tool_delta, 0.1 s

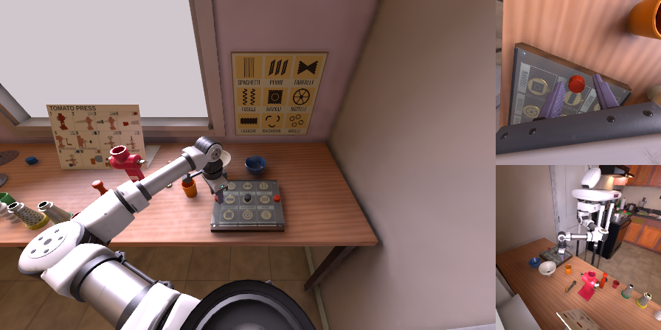R -119 551 417, -1 100 -1, -58 1 81, 46. Base. Head 0 43. Camera 614, 0 68 73, 100 0 0

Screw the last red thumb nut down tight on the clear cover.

R498497506499499500466 E499499
